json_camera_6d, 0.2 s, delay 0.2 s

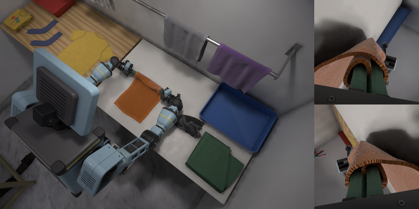R 12 -114 1330, -60 -55 58, 3 71 70, 3. L -140 -222 1379, 87 47 14, 36 -43 -83, 3. Base. Camera 1267, -5 -35 -94
{"right": {"position": [0.012, -0.114, 1.330], "rotation": [0.798, -0.444, 0.408, 0.034, 0.709, 0.705], "gripper": 0.003}, "left": {"position": [-0.140, -0.222, 1.379], "rotation": [0.328, -0.771, 0.546, 0.364, -0.430, -0.826], "gripper": 0.003}, "base": [0.000, 0.000, 0.000]}

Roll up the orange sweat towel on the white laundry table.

{"right": {"position": [0.015, -0.116, 1.334], "rotation": [0.803, -0.435, 0.407, 0.033, 0.715, 0.698], "gripper": 0.006}, "left": {"position": [-0.137, -0.224, 1.383], "rotation": [0.317, -0.769, 0.555, 0.376, -0.436, -0.818], "gripper": 0.005}, "base": [0.000, 0.000, 0.000]}
